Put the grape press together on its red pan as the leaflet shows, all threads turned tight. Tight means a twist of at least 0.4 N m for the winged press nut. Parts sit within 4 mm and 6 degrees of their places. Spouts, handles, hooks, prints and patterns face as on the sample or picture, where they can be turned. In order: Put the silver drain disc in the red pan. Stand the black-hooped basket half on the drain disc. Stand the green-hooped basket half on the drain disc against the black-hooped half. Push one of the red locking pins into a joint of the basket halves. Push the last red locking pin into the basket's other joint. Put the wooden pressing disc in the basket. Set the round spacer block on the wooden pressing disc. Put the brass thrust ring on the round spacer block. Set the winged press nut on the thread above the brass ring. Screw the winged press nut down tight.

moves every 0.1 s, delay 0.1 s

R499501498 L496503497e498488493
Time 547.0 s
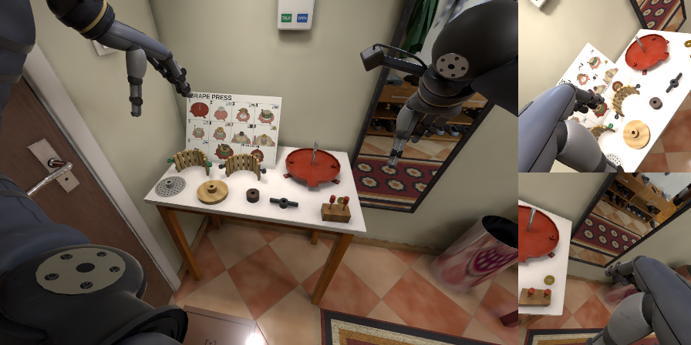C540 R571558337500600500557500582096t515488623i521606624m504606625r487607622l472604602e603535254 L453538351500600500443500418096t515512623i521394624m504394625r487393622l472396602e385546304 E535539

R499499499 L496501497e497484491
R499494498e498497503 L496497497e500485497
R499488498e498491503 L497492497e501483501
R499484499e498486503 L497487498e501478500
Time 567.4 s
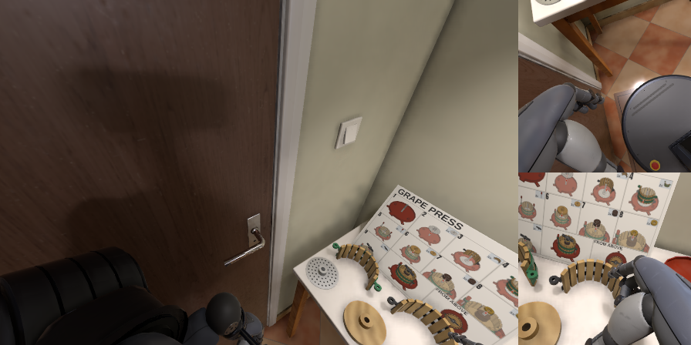C538 R603654278478588541589501546072t515488623i515606624m506543574r490540566l478539559e551637186 L490677280479587456439453436096t515512623i521394624m504394625r487393622l472396602e417627247 E535539

hold
hold
R499500503 L499501503500500500500 E496501
E478504
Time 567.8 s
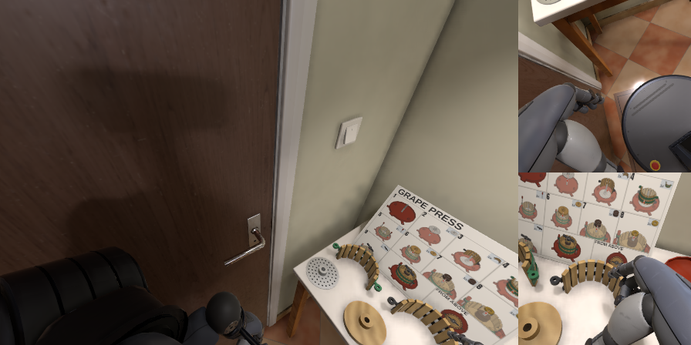C539 R603654278478588541589501546072t515488623i515606624m506543574r490540566l478539559e551637186 L490677281479587456440453436096t515512623i521394624m504394625r487393622l472396602e417627246 E535539

E450509
E417515
E388521
E365525
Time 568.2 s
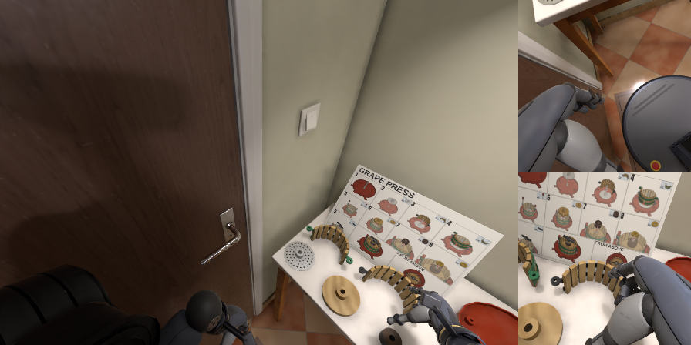C541 R589652301469588535576501565072t515488623i515606624m506543574r490540566l478539559e560636199 L478675277490587453456453424096t515512623i521394624m504394625r487393622l472396602e415626227 E522542

E351527
E348528
E357526
E376523
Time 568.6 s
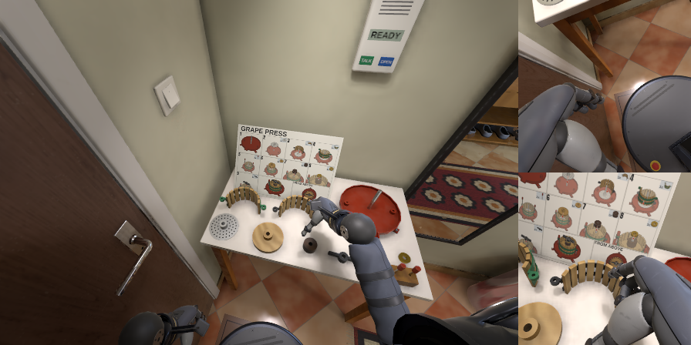C548 R529650340454588510523501597072t515488623i515606624m506543574r490540566l478539559e565634241 L453673256520587456509453412096t515512623i521394624m504394625r487393622l472396602e431623178 E485549

E404518
E439511
hold
hold
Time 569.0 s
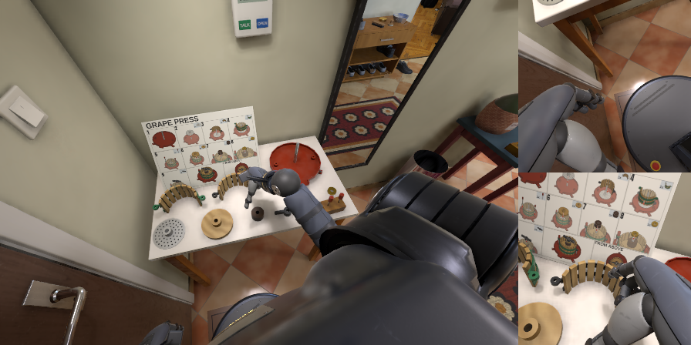C553 R484648343454588491483501599072t515488623i515606624m506543574r490540566l478539559e556632266 L447671236535587467543453423096t515512623i521394624m504394625r487393622l472396602e457621156 E462553

hold
hold
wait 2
R496499499500499500500t500502500i500499500
R492497498500497500500t500510502i500491502
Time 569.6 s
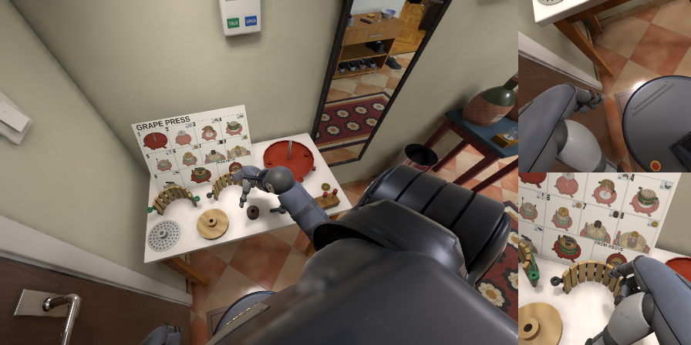C553 R481648343454588490481501598072t515488623i515606624m506543574r490540566l478539559e555632267 L447671235536587468545453424096t515512623i521394624m504394625r487393622l472396602e459621155 E461553

R483499495500494500500t500513501i500488501
R473503492500492500500t500514501i500485501
R463509489500491500500t500511500i500488500
R456514487500490500500t500504500i500495500e503499512
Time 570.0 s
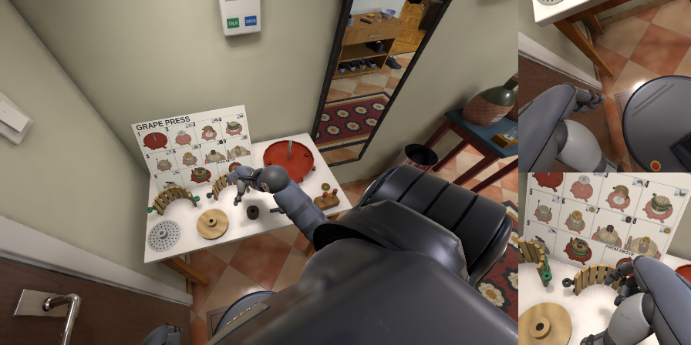C553 R475647340455588487473500596051t515501625i515592625m506543574r490540566l478539559e552632270 L447671235536587468545453424096t515512623i521394624m504394625r487393622l472396602e459621155 E461553

R454517486500490500500t501519499i501481499m500500498r500500498l501500498e506498517
R454519486500490500500t500503500i500497500m500501500r500500499l501500500e501499514
R454520485499490500500t501517498i501485498m500500499r500500498l500500499e499498516
R454520484499490500500t499494500i499508500m500500501r500500501l500500501e500497519
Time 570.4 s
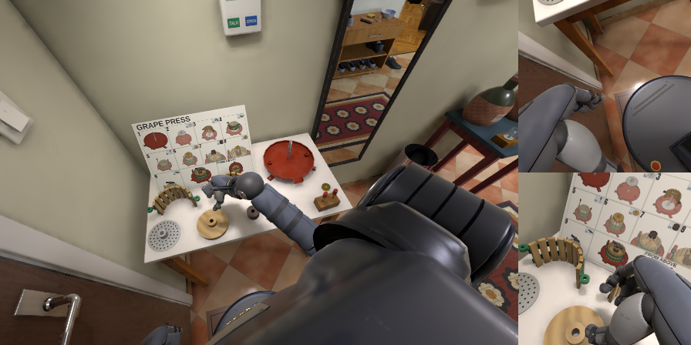C553 R456653334458589481459500591029t516515625i516576625m506544573r490540565l479539558e546634277 L447671235536587468545453424096t515512623i521394624m504394625r487393622l472396602e459621155 E461553

R455520485500491500500e497498518
R455520486500491501500e495497522
R455519486500490501500e492496522
R456519486500490501500e489494525
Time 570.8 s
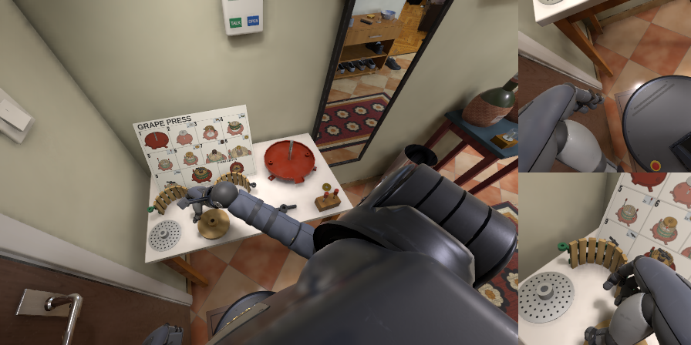C553 R438661327461589475446500584038t515511625i515584625m506544574r490540566l479539559e539633286 L449671235536587468545453424096t515512623i521394624m504394625r487393622l472396602e462621156 E461553

R457518485500490501500e487492528
R461517487500491500500e485489532
R468514489500492501500e484489527
R477511492500494501500e484492516
